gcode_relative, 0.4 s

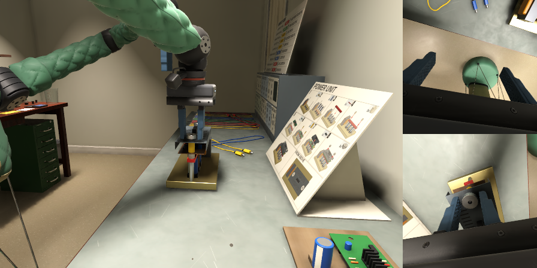R 793 -72 948, 0 0 -100, -99 16 0, 32. L 672 314 1105, 0 0 -100, 0 -100 0, 110. Camera 841 -711 1107, -4 97 -24, 100 4 1

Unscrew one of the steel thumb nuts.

T1 G91 G1 X0.5 Y-0.5 Z-0.4 A0.2 B0.2 C-0.7 S21.4
T2 G91 G1 X0.2 Y-0.3 Z-0.1
